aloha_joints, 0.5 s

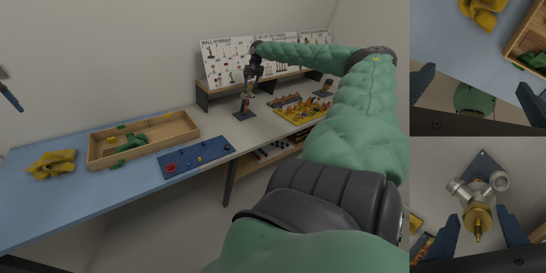R joints -27 99 20 75 99 -85 -140, 634 -917 1006, 0 0 -100, 78 62 0, 50. L joints 98 36 -84 88 -84 100 -127, 857 158 1147, 0 0 -100, 0 -100 0, 110. Torso joints 643. Head -42 41. Camera 125 -62 1410, 56 -50 -66, -67 -74 0
[1.719, 0.632, -1.472, 1.542, -1.459, 1.754, -2.215, 1.00, -0.477, 1.723, 0.353, 1.310, 1.733, -1.477, -2.450, 0.46, 0.643, -0.734, 0.714]

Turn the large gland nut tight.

[1.719, 0.632, -1.472, 1.543, -1.459, 1.754, -2.215, 1.00, -0.471, 1.724, 0.347, 1.310, 1.737, -1.478, -2.334, 0.23, 0.643, -0.733, 0.714]
